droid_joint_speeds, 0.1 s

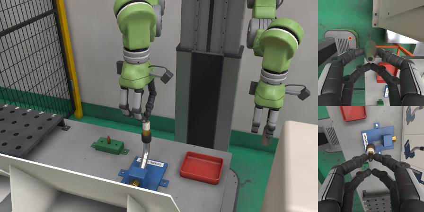R joints -17 9 63 45 112 157 136, 549 -59 190, 0 0 -100, 99 -12 1, 9, tips 18 -13 147, 18 12 147, -18 8 147, -18 -7 147. L joints 8 -32 77 68 118 150 -70, 429 246 127, 0 0 -100, 100 0 0, 19, tips 18 16 145, 18 -19 145, -18 -4 145, -18 5 145. Torso joints 818. Base. Camera 1146 204 627, -80 -28 -54, -33 95 -1

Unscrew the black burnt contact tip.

[0.01, 0.02, 0.05, -0.10, 0.10, -0.11, -0.41, 0.98, 0.004, 0.042, -0.018, 0.000, -0.058, -0.022, 0.000, -0.034, -0.023, 0.000, 0.047, -0.028, 0.00, 0.00, 0.00, 0.00, 0.00, 0.00, 0.00, 0.97, 0.000, 0.000, 0.000, 0.000, 0.000, 0.000, 0.000, 0.000, 0.000, 0.000, 0.000, 0.000, 0.000, 0.000, 0.000, 0.00]
